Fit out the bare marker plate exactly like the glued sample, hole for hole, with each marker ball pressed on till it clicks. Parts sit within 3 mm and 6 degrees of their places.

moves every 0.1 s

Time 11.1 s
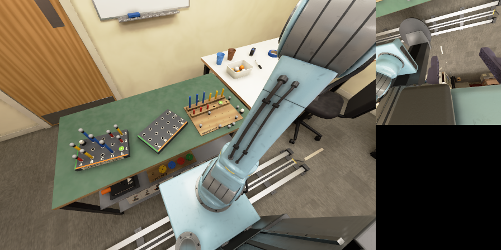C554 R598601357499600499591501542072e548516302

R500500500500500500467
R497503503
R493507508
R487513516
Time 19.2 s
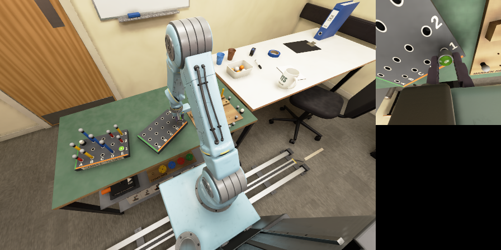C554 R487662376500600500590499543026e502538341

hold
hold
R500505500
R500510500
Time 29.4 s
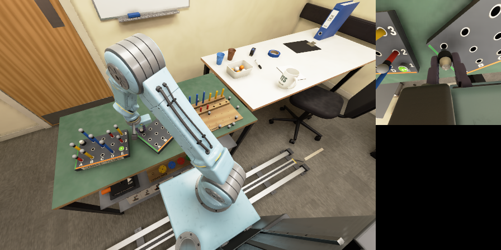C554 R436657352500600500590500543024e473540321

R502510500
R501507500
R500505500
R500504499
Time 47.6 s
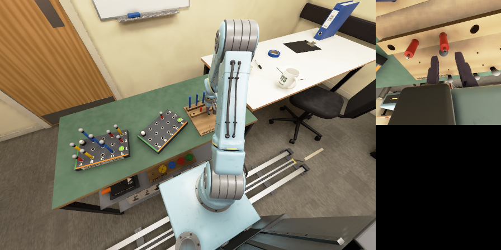C554 R534663394500600500590500543030e533542352

R500513500
R501511501
R501508501
R501504500
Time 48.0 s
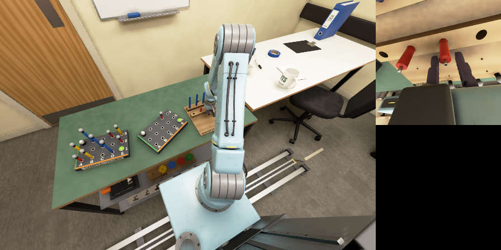C554 R534668394500600500590500543030e534545355

hold
hold
R500500500500500500470
hold
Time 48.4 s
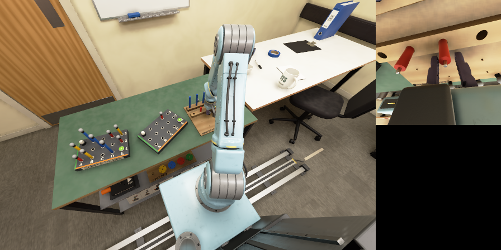C554 R534669394500600500590500543027e534545355

hold
hold
hold
hold
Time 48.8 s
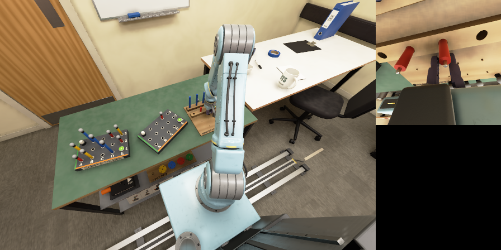C554 R534669394500600500590500543017e534545355

hold
hold
R500496500
R500491500
R499485500
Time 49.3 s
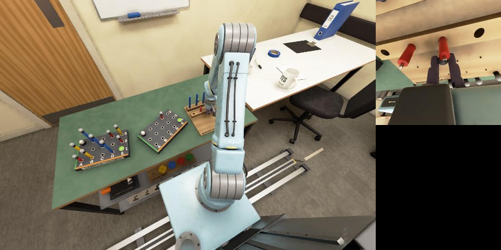C554 R534666394500600500590500543017e534544354

R497479501
R492473501
R486469502
R479471504
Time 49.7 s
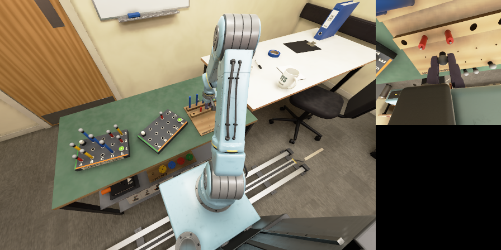C554 R529654395500600500590499543017e531537347

R474477505
R477486505
R484494504
R492502502
